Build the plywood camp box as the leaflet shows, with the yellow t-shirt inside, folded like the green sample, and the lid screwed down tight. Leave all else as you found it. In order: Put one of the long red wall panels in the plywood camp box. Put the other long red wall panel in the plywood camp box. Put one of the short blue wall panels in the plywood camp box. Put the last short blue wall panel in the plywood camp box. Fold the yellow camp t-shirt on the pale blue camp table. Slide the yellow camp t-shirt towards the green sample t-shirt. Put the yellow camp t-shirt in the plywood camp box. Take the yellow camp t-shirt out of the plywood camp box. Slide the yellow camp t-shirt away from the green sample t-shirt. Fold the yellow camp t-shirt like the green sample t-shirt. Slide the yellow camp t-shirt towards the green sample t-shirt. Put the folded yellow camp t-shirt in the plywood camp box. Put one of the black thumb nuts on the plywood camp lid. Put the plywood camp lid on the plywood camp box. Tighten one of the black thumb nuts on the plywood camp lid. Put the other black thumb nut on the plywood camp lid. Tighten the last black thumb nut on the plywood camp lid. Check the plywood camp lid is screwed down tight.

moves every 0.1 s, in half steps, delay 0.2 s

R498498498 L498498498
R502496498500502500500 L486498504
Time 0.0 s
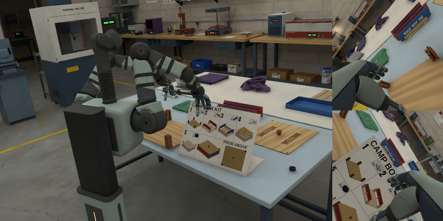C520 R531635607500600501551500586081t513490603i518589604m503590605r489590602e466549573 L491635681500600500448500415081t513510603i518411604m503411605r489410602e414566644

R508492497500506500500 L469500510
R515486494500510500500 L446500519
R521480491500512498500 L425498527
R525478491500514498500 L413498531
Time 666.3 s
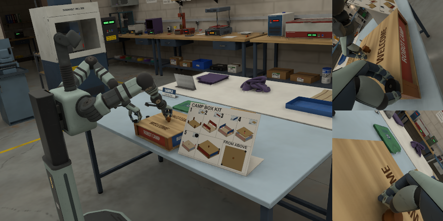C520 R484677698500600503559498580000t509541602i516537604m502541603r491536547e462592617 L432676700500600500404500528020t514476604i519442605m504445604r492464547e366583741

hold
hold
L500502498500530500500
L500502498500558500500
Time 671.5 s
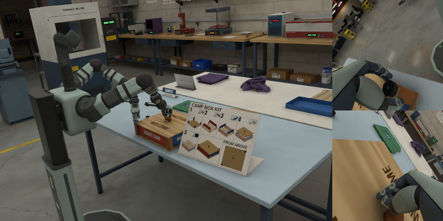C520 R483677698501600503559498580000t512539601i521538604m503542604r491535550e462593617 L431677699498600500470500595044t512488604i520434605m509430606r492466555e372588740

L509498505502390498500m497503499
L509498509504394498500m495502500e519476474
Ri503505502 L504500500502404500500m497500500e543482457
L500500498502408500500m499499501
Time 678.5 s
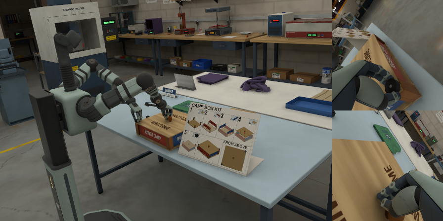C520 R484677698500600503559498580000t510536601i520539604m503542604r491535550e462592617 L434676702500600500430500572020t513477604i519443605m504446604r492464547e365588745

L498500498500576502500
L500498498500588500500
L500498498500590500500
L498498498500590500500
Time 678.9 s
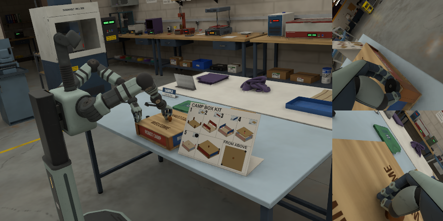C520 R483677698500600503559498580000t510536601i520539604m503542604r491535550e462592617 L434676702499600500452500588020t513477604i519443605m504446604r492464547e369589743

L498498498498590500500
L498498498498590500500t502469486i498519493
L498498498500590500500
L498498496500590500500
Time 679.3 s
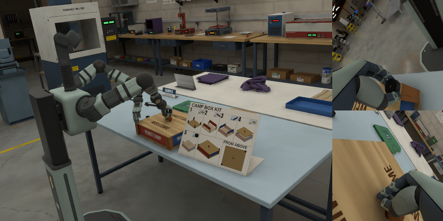C520 R483677698500600503559497580000t510536601i520539604m503542604r491535550e462592617 L434676701500600500518500598020t513477604i519443605m504446604r492464547e381590731

L498498496500582500500
L496498498500554500500
hold
hold
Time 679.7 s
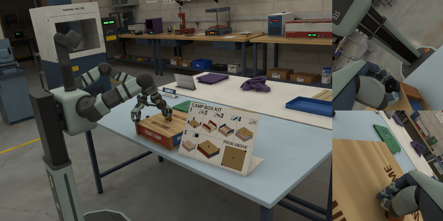C520 R484677698500600503559497580000t510536601i520539604m503542604r491535550e462592617 L435677701500600500574500567020t513477604i519443605m504446604r492464547e392592714

Lt500475491i499514496m500511496
Lt500491498i500505499m500504499
Lt501500500i500499500m500500499
L498498500t501500500m500500499
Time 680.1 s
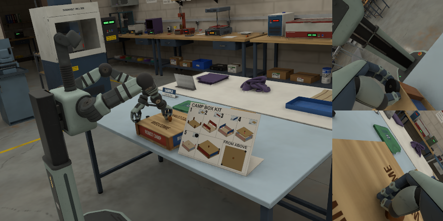C520 R484677698500600503559497580000t510536601i520539604m503542604r491535550e462592617 L434677701500600500580500560020t512477604i519444605m504446605r492464547e393592712

Lt500500499i499499500m500499500
Li500499500
Lt500502500i500497500m500497500
Lt500507500i500493500m500493500r500501502
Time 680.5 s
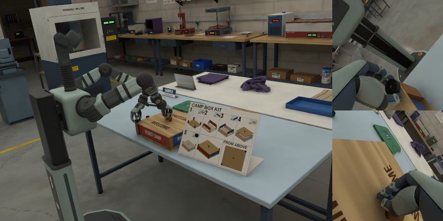C520 R484677698500600503559497580000t510536601i520539604m503542604r491535550e462592617 L434676701500600500580500561025t512480604i519442605m504444605r492464547e393592712

Lt500511500i500490500m501489500r500501504
Lt500509500i500491500r500502505
Lt500505500i501495500m501494500r500501505
Lt500501500i501499500r500501504
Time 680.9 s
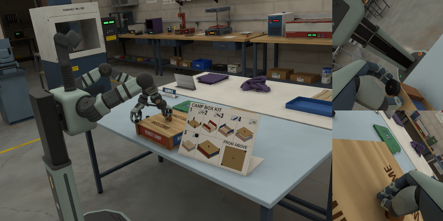C520 R484677698500600503559497580000t510536601i520539604m503542604r491535550e462592617 L434676701500600500580500561041t512488604i519434605m504435605r492465550e393592712

Lr500500503
Li500501500
L498498500
L498490500
L498484500500498500500
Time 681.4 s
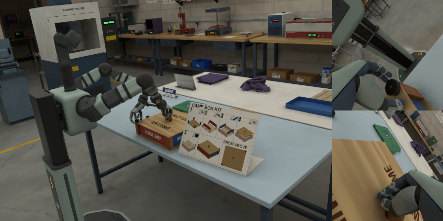C520 R484677698500600503559497580000t510536601i520539604m503542604r491535550e462592617 L434676701500600500580500561046t512490604i520431605m505431605r492466555e393592712

L496484502500486500500
L495488505500466500500
L497494504500434500500
L496498502500406500500
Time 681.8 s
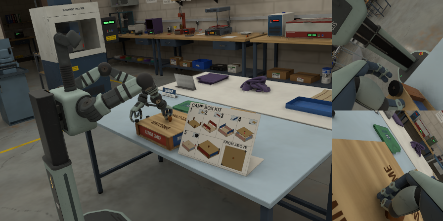C520 R484677698500600503559497580000t510536601i520539605m503542604r491535550e462592617 L434674701499600500577500564046t512490604i520431605m505431605r492466555e392590713

Rt499500500 L496500502500394500500e433496599
L496498502500392500500
L498500500500392500500
L500498498502392500500
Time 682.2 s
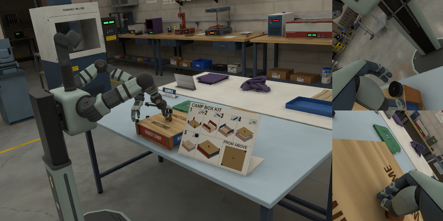C520 R484677698500600503559497580000t510536601i520539605m503542604r491535550e462592617 L434673702499600500525500597046t512490604i520431605m505431605r492466555e382588730

L500498500502394500500
L500500500502392500500e451498532
L500500500502390498500
Rm500503502 L500498500502394498500
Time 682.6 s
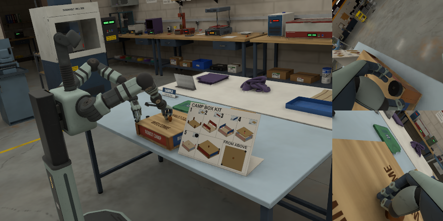C520 R484677698500600503559497580000t510536601i520539605m503542604r491535550e462592617 L434673702499600500447499585046t512490604i520431605m505431605r492466555e367587743

L502498500500398500500
L502500500500402500500e545476452
L502498498502406500500
L500498498502408500500e570476413
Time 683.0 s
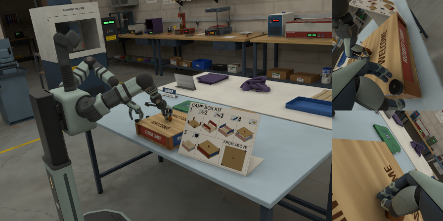C520 R484677698501600503559497580000t510536601i520539605m503542604r491535550e462592617 L433673702499600500402499522046t512490604i520431605m505431605r492466555e365583742

L500498498502406500500
L502500500502400500500
L500502500502404498500
R498508498 L498506500502426498500
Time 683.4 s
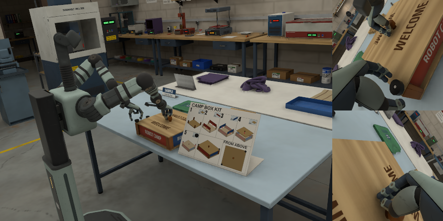C520 R484677698500600503559497580000t510536601i520539605m503542604r491535550e462592617 L434673702499600500411499455046t512490604i520431605m505431605r492466555e379578725

L498508500500456500500
Rm499502502 L498506502500480500500
hold
hold
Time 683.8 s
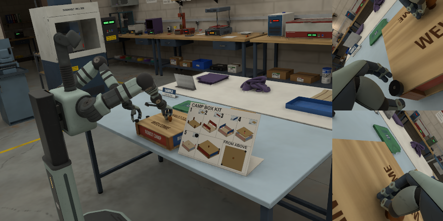C520 R484677698500600503559497580000t510536601i520539605m504542604r491535550e462592617 L434674701500600500447500415046t512490604i520431605m505431605r492466555e388580709

hold
L500506498
L500512498
L498510498
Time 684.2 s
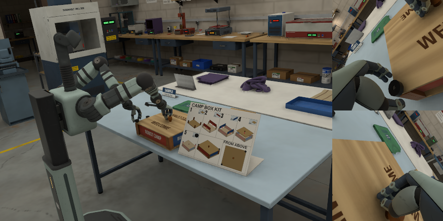C520 R484677698500600503559497580000t510536601i520539604m503541604r491535550e462592617 L434675702500600500449500414046t512490604i520431605m505431605r492466555e389580708

L498504500
hold
hold
Lt500498500i500502500m500501500
Lt500494500i500505500m500505500
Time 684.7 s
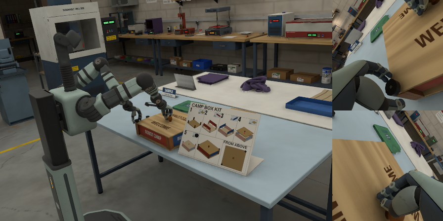C520 R484677698500600503559497580000t510536601i520539604m503541604r491535550e462592617 L434676701500600500449500414046t512490604i520431605m505431605r492466555e390582708

Li500505500
Li500505500m500505500
Lt500496500i500505500m500505500
Li500505500m500504500
Lt500497500i500505500m500504500
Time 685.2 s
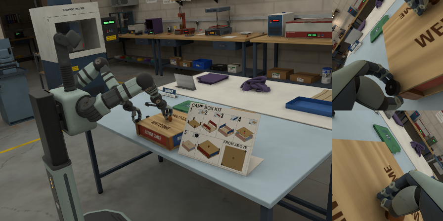C520 R484677698500600503559497580000t510536601i520539604m503541604r491535550e462592617 L434676701500600500449500414035t512485604i520437605m505437605r492466555e390582708

Lt500497500i500505500m500504500
Lt500497500i500505500m500504500
Lt500496500i500500499m500504500
Lt500501500m500505500
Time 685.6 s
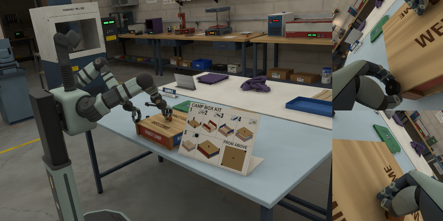C520 R484677698500600503559497580000t510536601i520539604m503541604r491535550e462592617 L434676701500600500449500414027t512481604i520442606m505442605r492466555e390582708

Lt501495499i499505499m500502499
Lt502482496i499512498m500507497r500500498
Lt502479494m500508496
Lt502477493i498512497m500510496r500500497
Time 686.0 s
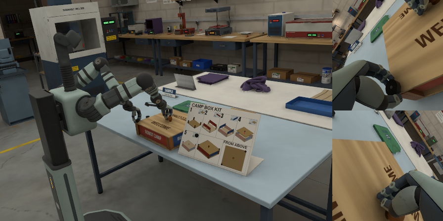C520 R484677698500600503559497580000t510536601i520539604m503541604r491535550e462592617 L434676701500600500449500414024t513481604i520443605m505444605r492466555e390582708

Lt502476492i498513496m499511496
Lt502475491i498514495m499512495r500500498
Lr500500498
Lr500500498
Rm500504502
Li497514496r500500498
hold
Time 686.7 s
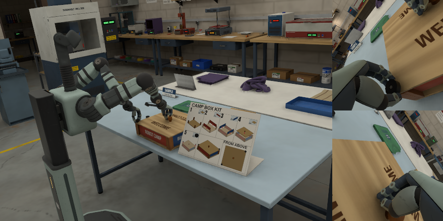C520 R484677698500600503559497580000t510536601i520539604m503541604r491535550e462592617 L434676701500600500449500414021t513479604i521445605m504445605r492466550e390582708

hold
L498500500498534500500r500499498
L498500500498568500500e467490564
L498500502498582500500
L498500502498582500500
L498500502500580500500t502472489i497516494m500513495r500499500
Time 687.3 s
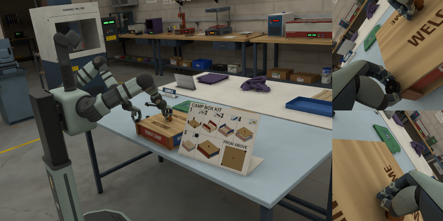C520 R484677698500600503559497580000t510536601i520539605m503542604r491535550e462592617 L434676701500600500430500429021t513479604i520445606m504445605r492465548e386580714

L500500500500582500500t502469487i497518493m500515494
L500500500500584500500t503466485i497520492m500516493
L498500500498582500500
L498500500498584500500e457536558
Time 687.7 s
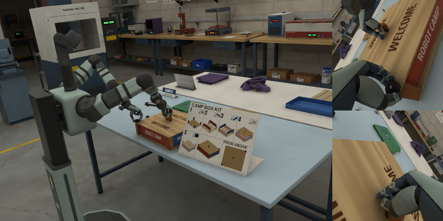C520 R484677698500600503559497580000t510536601i520539605m503542604r491535550e462593617 L434676701500600500402500482021t513479604i520445605m504445605r492465547e374581733

L500500500500584500500t503469487i497517494m501514494
L500500500500582500500t503471488m501513494r500499499
L500500498500576500500t502474490i496515495m501511495
L500500498500548500500t502475491i496514495m500510496
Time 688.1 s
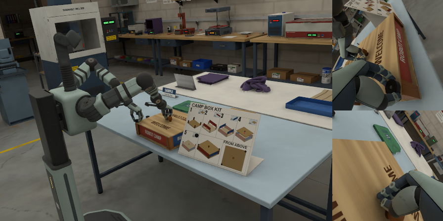C520 R484677698500600503559497580000t510536601i520539605m503542604r491535550e462592617 L435676701499600500409500542020t512478604i521445605m504446605r492464547e365587745

L498500500500518500500
hold
Lt502475491
L500500500500506500500
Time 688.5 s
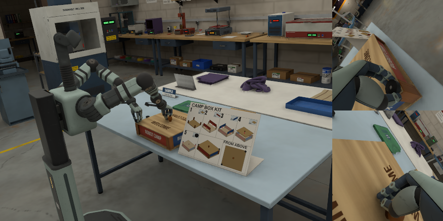C520 R484677698500600503559497580000t510536601i520539605m503542604r491535550e462592617 L435676701500600500430500572021t512479604i520445605m505445605r492463546e366589745

L500500498500538500500
L500500498500570500500
L500500500500586500500
Rm500503502 L500500500500590500500t503472489i497516494m500513495
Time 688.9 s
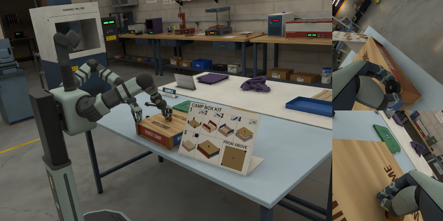C520 R484677698501600503559497580000t510536601i520539605m503542604r491535550e462592617 L435676701500600500439500580021t512479604i520445605m504445605r492463546e367589744

L500500500500592500500t503469487i497518493m500514494
L500500500498590500500t503466485i497520492m500516493
L498500500498590500500t500466484m500515493
L498500498500590500500m500514494
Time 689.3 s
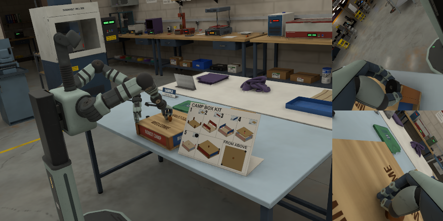C520 R484677698501600503559497580000t510536601i520539605m503542604r491535550e462592617 L435676701500600500501500600021t515479604i520445605m504446605r492463546e378590735

L498500498500592500500t496466485m500513494
L498498498500584500500
L498498500500554500500
Rm500502501 Lt493467485
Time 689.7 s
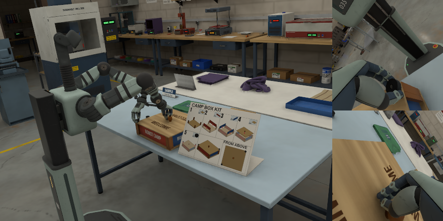C520 R484677698500600503559497580000t510536601i520539605m503542604r491535550e462592617 L435677701499600500563500578020t518478604i519444605m504447605r492463546e391592719

hold
Lt490467484
hold
hold
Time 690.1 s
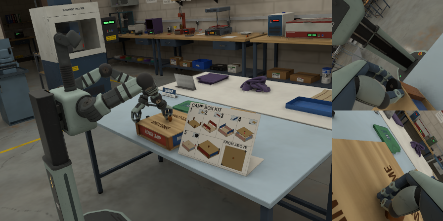C520 R484677698500600503559497580000t510536601i520539605m503542604r491535550e462592617 L435676701499600500579501561019t520478604i519444605m504448605r492463546e394593712

Lt493473490i499516495m501509496
Lt496491498i500506499m500503499
Lt500501500i499500500m500499500
Li499499500
Lt499500500m500499500
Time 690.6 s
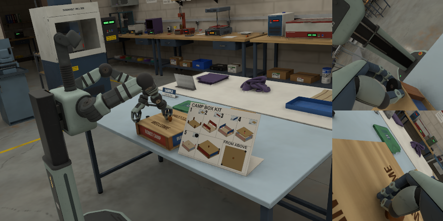C520 R484677698500600503559497580000t510536601i520539605m504542604r491535550e462592617 L435676701499600500579500561021t521479604i520443606m504447605r492463546e394593712

Lt499500500i500499500m500499500
Lt499502500i500497500m500497500
Lt496506500i500494499m500492500r500501503
Lt493509499i501492499m501489500r500501504
Lt494509500i501491500m501489500r500501504
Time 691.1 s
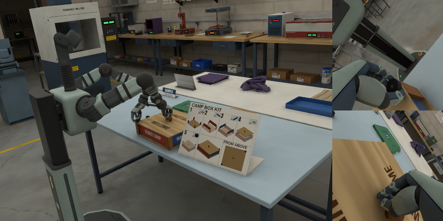C520 R484677698500600503559497580000t510536601i520539605m504542604r491535550e462592617 L435676701499600500579500561027t521481604i519440606m504444605r492463546e394593712

Lt496505500i501495500r500501505
Lt498502500
Rt498501501 Lt498500500r500501504
hold
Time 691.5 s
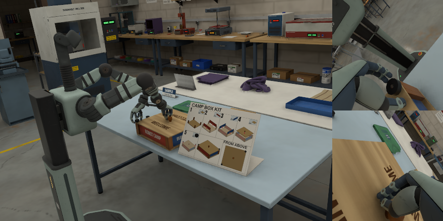C520 R484677698500600503559497580000t510536601i520539605m504542604r491535550e462592617 L435676701499600500580500561046t514490604i520432605m505432605r492465552e394593712

hold
hold
Rt499500499 L498498500
L498492500
L496484500500498500500
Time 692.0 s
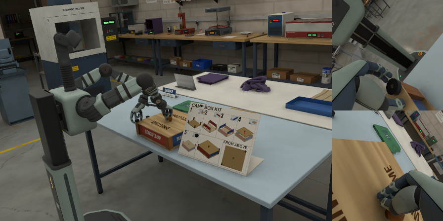C520 R484677698500600503559497580000t510536602i520539605m503542604r491535550e462592617 L435676701499600500580500561046t513490604i520432605m505432605r492466555e394593712

L494484503500486500500
L495488505500466500500
L494494503500434500500
L496498502500406500500
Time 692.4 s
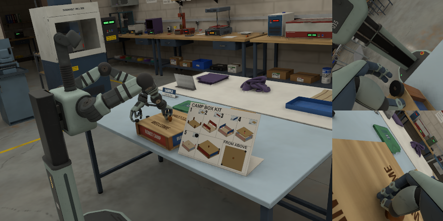C520 R484677698500600503559497580000t510536601i520539605m504542604r491535550e462592617 L434674701499600500575500566046t513490604i520432605m505432605r492466555e392591713

L496498502500396500500e433498599
L496498500500394500500
L496500500502394500500
L500500500502392500500
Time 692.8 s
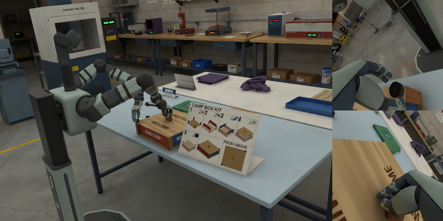C520 R484677698500600503559497580000t510536601i520539605m504542604r491535550e462592617 L434673702499600500515500599046t513490604i520432605m505432605r492466555e382589730

Rm499502502 L500498498502392500500
L500498498502392500500
L502498500502392498500
L502500500500394498500e495488495
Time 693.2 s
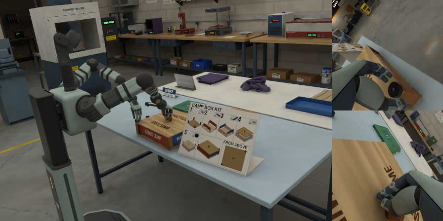C520 R484677698500600503559497580000t510536601i520539605m503542604r491535550e462592617 L434673702499600500439499579046t513490604i520432605m505432605r492466555e367588744

L500500500500398500500
L500500500502402500500e543478457
L502498500502406500500
L502498498502408500500
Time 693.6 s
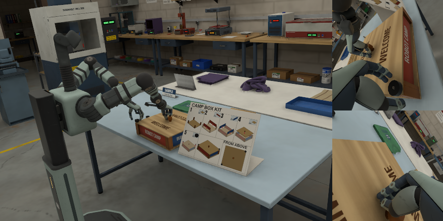C520 R484677698501600503559497580000t510536601i520539605m503542604r491535550e462593617 L434673702499600500401499514046t513490604i520432605m505432605r492466555e365584743

L502498498502406500500
L502500498502400500500e574498392
L500502500500404498500
L498508500500426498500
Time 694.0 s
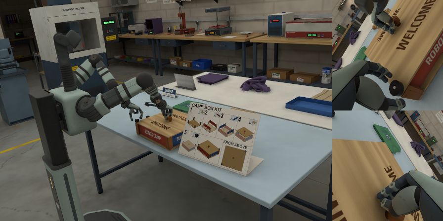C520 R484677698500600503559497580000t510536601i520539605m503542604r491535550e462592617 L434673702499600500415499447046t513490604i520432605m505432605r492466555e379578725

L498510500500458500500
L498508500500482500500
L498502500500494500500
hold
